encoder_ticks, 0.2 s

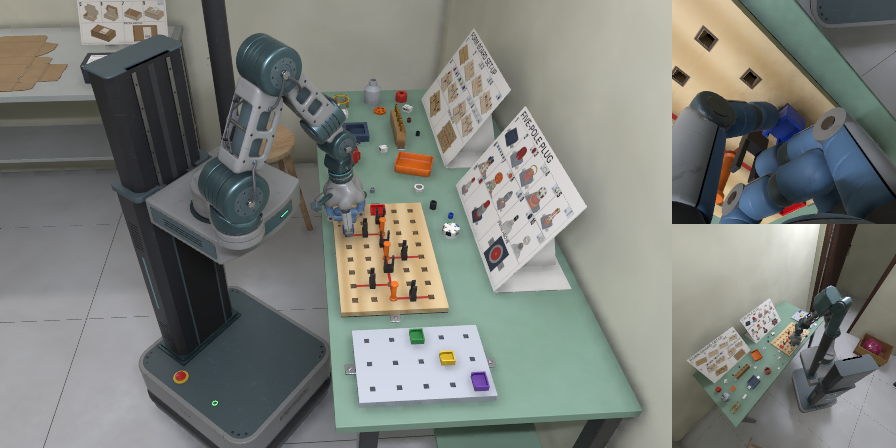R joints 29 -106 17 136 5 21 -55, 296 205 52, 9 8 -99, -65 76 0, 17, tips 0 -19 157, -15 0 129, 0 17 157, 23 0 97. Torso joints 577. Base. Camera 934 -705 1042, -45 60 -66, 80 60 1
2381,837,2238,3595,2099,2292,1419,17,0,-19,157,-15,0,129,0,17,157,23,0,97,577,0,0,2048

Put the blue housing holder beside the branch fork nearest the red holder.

2380,838,2247,3596,2099,2283,1419,2,0,-16,156,-17,0,127,0,11,155,23,0,99,577,0,0,2048
